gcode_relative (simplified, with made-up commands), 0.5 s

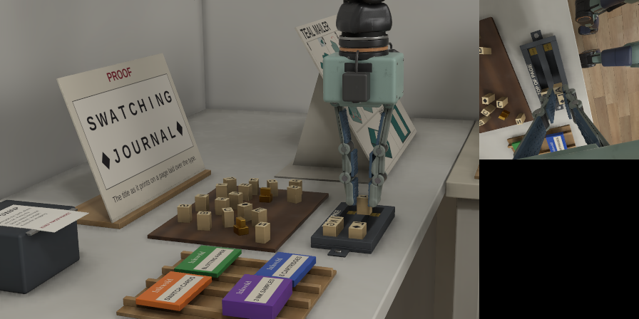R 337 164 72, -1 0 -100, -99 -14 1, 17. Camera -37 1144 377, 49 -84 -24, -87 -49 -3

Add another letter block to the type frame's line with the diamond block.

G91 G1 X0.3 Y-1.2 Z-13.6 A0.1 B-0.5 C0.1 S11.1
